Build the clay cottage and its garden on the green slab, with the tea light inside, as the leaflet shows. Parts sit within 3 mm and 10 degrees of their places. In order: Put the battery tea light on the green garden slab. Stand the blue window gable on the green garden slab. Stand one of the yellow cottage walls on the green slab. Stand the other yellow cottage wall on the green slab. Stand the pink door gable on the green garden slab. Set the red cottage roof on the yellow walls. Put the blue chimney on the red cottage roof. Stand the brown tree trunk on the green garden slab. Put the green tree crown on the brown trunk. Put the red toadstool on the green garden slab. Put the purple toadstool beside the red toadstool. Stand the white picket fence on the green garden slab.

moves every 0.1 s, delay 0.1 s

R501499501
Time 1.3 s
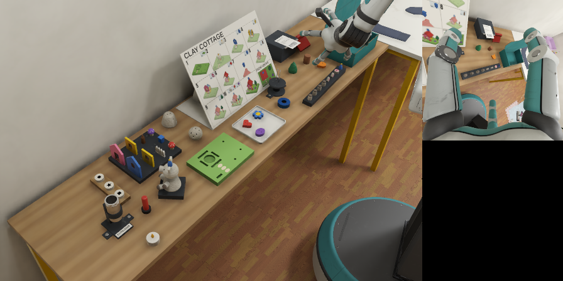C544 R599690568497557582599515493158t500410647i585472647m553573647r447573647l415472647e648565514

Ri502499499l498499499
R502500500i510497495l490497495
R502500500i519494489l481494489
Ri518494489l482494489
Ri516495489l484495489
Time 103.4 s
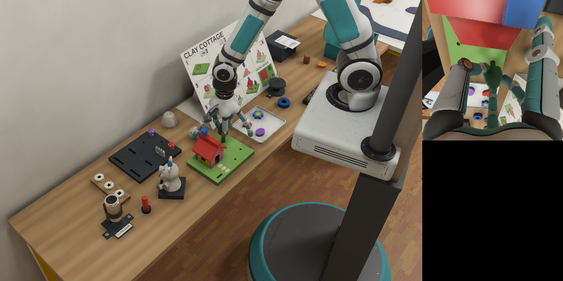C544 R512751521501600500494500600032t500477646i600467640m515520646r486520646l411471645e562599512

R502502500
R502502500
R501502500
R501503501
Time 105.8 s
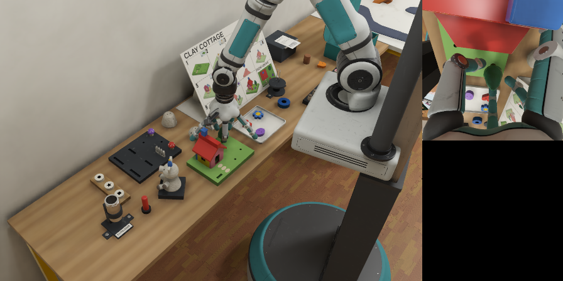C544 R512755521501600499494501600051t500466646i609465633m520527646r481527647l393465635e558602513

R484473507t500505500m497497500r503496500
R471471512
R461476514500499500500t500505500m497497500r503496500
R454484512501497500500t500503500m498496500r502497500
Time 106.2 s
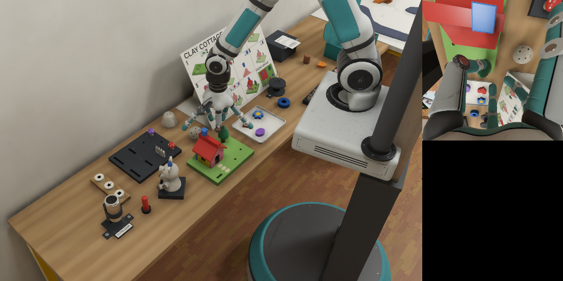C544 R505744524501600500494501600045t500470646i612464629m518525646r482524647l391464633e563599513

R453495502502493501500m499499500l496499496
R454504490504488502500t500505498i498500502m498496498r503496498l498499498
R458512481506483503500t500501500i500499500m499499500r500499500l496499496
R463518475506480503500t500502499i500500501m499498499r501498499l496499497
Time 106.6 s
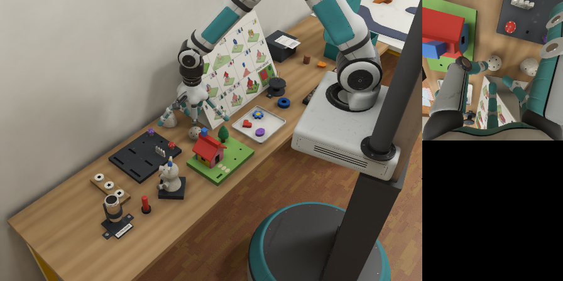C544 R483741524500600503483497599037t500474646i612464629m516523646r485521646l391465633e553605513

R470521475506481503500t500504498i496502504m497497499r503496498l499500499
R477520479505484502500t500499501i500501500m500500501r499501501l496499496
R487517488503490502500i501500499
R495513495501495501500
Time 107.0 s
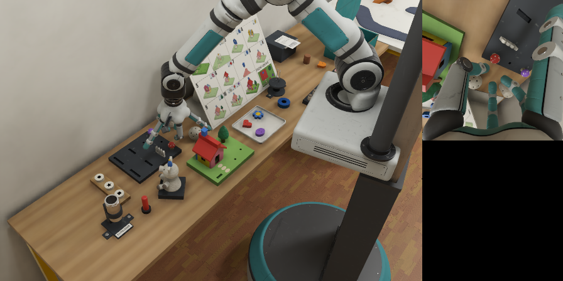C544 R469750514495599511457488589031t500477645i609465633m514520645r487518645l390464632e542614506

R500506499
R501501500500500501500t500499500
Ri503499497
hold
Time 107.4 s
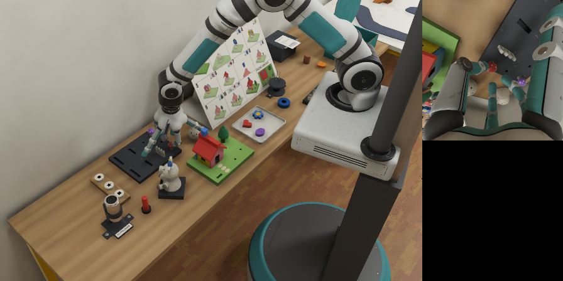C544 R467754512494599512453486587036t500474647i611464631m516521647r484521647l387463629e540616505

hold
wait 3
R502506501
R502513500t500502500i501499498m499499500r502498500
R501515500t500505500m497496500r503496500
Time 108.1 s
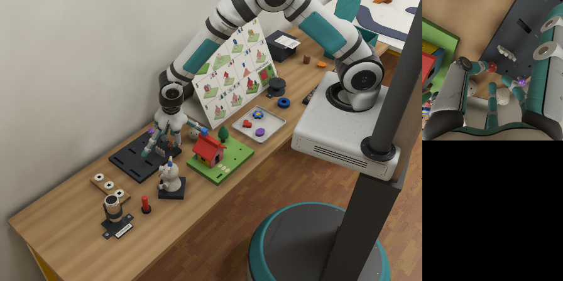C544 R467755512493599512453486587037t500473646i611464631m516521647r484521647l387463629e540617505

R501513500r504495500
R502507500t500505500m497496500r504495500
R502502500t500505500m497496500r504495500
Rt500505500m497496500r504495500
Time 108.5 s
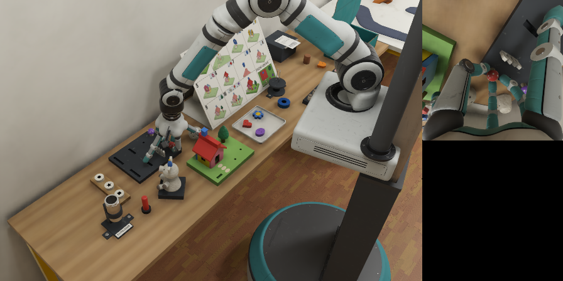C544 R467761512493599512453486587027t500478647i609465633m513518647r488517647l387463629e537620505

Rt500505500m497496500r504495499
Rt500501499m499499499r501498498
R501499501t500505497i503499497m497496497r503495496l502500502
R501498501t500509495i501500500m495493495r505492495l505502504
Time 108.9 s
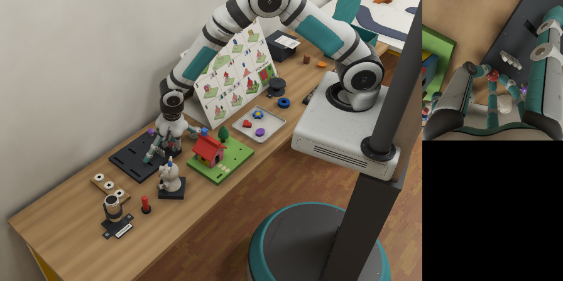C544 R468761512493599512453486587021t500481647i609465633m511516648r490514648l387463629e537620505

R502492501t500512494i497501503m494492495r507491495l506502505
R504484503500499500500i495502504l506502505
R511476509500497500500i494502505r506492495l506502505
R518470515500495500500i494502505l506502505
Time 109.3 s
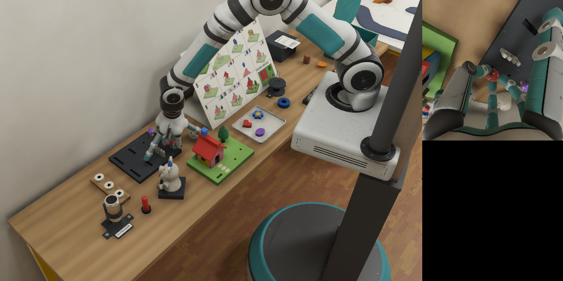C544 R468758513493599512453486587019t500482646i606465635m511515646r490513647l393465634e539618505

R524466521500491499500i495502504l506502504
R528463524499488499500i497501502l506502504
R529462527499486499500l507502504
R529463528500485499500l507502504
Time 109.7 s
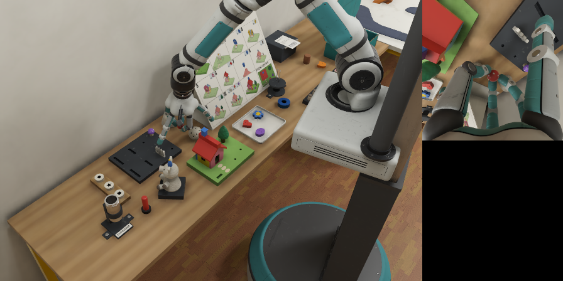C544 R477744521492599510441487580019t500482646i600467640m511515646r490513647l400468639e551606510

R532468529500482499500l507502504
R536475529500478500500l506502503
R539486528500474500500l505502503
R541497527500471500500
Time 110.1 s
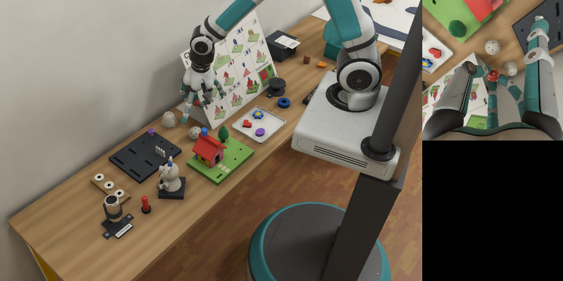C544 R491730534490599507421488560019t500482646i597469642m511515646r490513647l407470643e569596514

R540507524501471500500
R538512522501472500500
R533513518501476500500
R525511512501481501500
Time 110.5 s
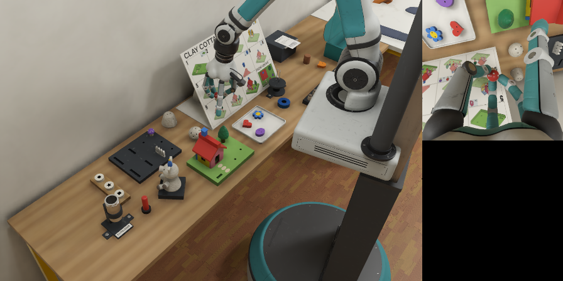C544 R508732545487599502403487522018t500482646i597469642m511515646r490513647l410471645e578593517

R515507507501488500500
R506503503
hold
hold
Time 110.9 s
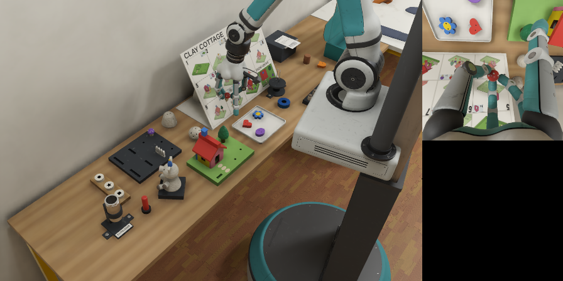C544 R515735549487599500401487503018t500482646i597469642m511515646r490513647l411471645e579593519

hold
B498502500
B494509500
B488518500
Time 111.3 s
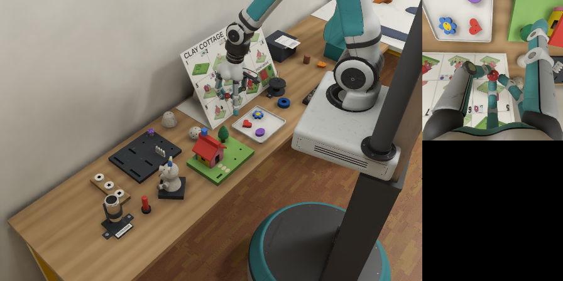C544 R515736548487599500401487503018t500482646i597469642m511515646r490513647l411471645e579593519

B481526500
B476533500
B474538500
B472540501
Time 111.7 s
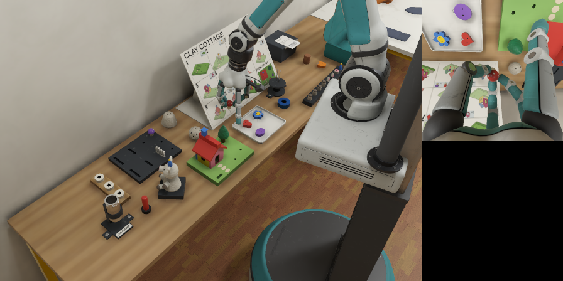C544 R517735535487599500401487503018t500482646i597469642m511515646r490513647l411471645e581593506

R500500500 B472540501
B473539500
B475536500
B478531500
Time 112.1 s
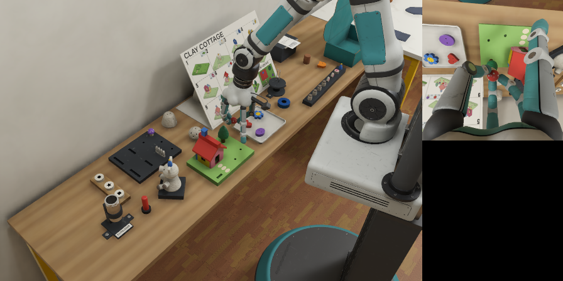C544 R520735513487599501401487503018t500482646i597469642m511515646r490513647l411471645e584593484

B483524500
B489515500
B496506500
hold
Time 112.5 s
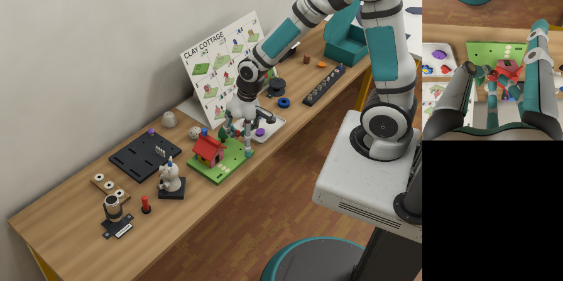C544 R522735499487599501401487503018t500482646i597469642m511515646r490513647l411471645e586593471

hold
hold
hold
hold
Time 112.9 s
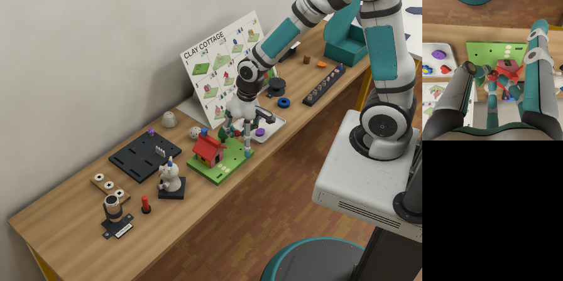C544 R522736500487599500401487503018t500482646i597469642m511515646r490513647l411471645e586593471

Rt500511493m496493496r506493495
hold
hold
hold
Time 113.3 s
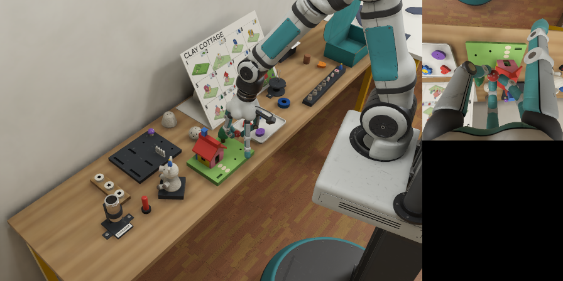C544 R522736500487599501401487503019t500483646i597469642m511515646r491514647l411471645e586593471

R502509500
R502519499
R502523499
R502523499500500501500t500511495m494493496r504492496
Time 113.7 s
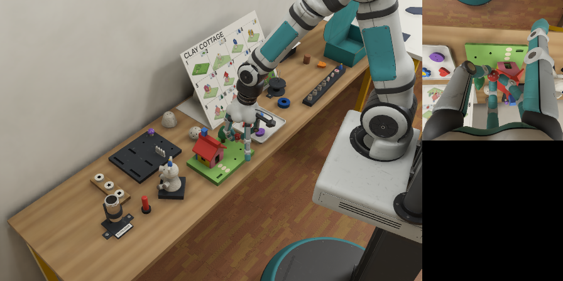C544 R522740500487599500401487503019t500483646i597469642m512515646r491514647l411471645e582594473

R502520499
R502514500
R501506500
hold
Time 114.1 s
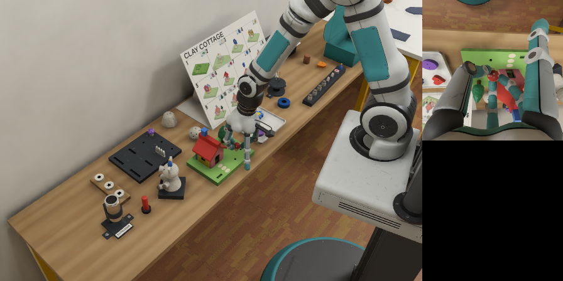C544 R523749499486599500401486503019t500483646i597469642m511515646r490514647l411471645e576598476

hold
hold
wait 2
R501508502
R501516502
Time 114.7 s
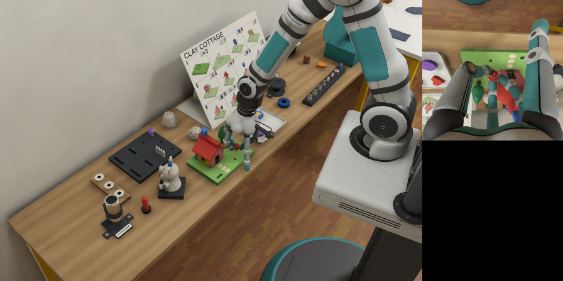C544 R522749499486599500401486503019t500483646i597468642m511515646r490514647l411471645e575598476

R501518502
R501515501
R501509500
R501503500
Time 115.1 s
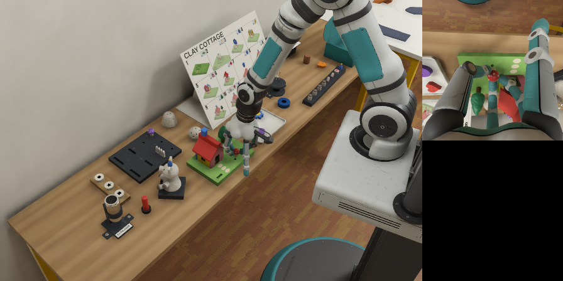C544 R522757500486599500401486503019t500483646i597468642m511515646r490514647l411471645e569602480

R501501500
R501502500
R501503500
R501503501
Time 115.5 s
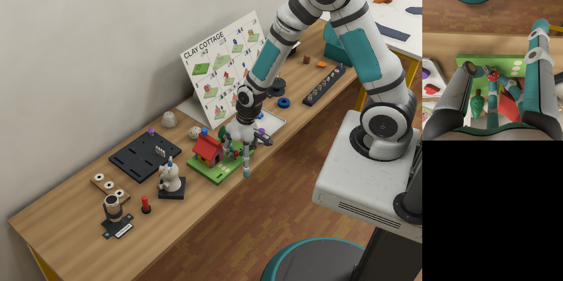C544 R522758500486599500401486503019t500483646i597468642m511515646r490514647l411471645e568603480

R501503501
R501503500
R501503500
R501502500
